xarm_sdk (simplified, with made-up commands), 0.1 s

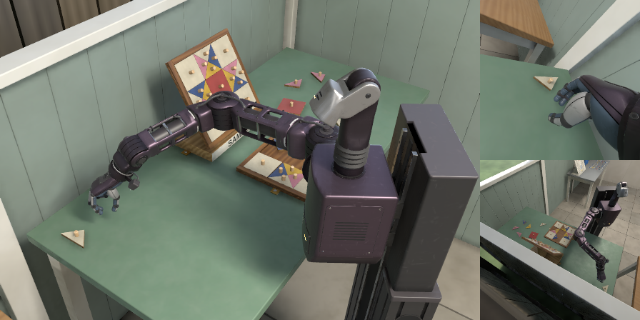R 631 -176 66, -1 0 -100, 98 18 -1, 23, tips 13 22 105, 20 57 105, 6 57 105, -8 34 55, -18 33 50. Base. Camera 254 776 1011, 2 -78 -63, -100 -3 1
arm.set_servo_cartesian([631.4, -176.0, 66.4, -179.5, -0.2, 100.6])
arm.set_gripper_position(238)
arm.move_thumb(13.0, 21.9, 104.8)
arm.move_index(19.5, 57.1, 105.5)
arm.move_middle(5.7, 57.0, 105.0)
arm.move_ring(-8.1, 34.2, 55.2)
arm.move_little(-18.2, 32.9, 49.6)
base.move(0.0, 0.0, 0.0)

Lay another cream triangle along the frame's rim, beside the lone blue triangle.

arm.set_servo_cartesian([677.2, -148.6, 64.1, -179.9, -0.1, 100.8])
arm.move_thumb(13.0, 21.7, 104.8)
arm.move_index(20.3, 57.2, 105.5)
arm.move_middle(5.7, 56.9, 105.0)
arm.move_ring(-8.2, 34.2, 54.5)
arm.move_little(-18.0, 33.4, 49.3)
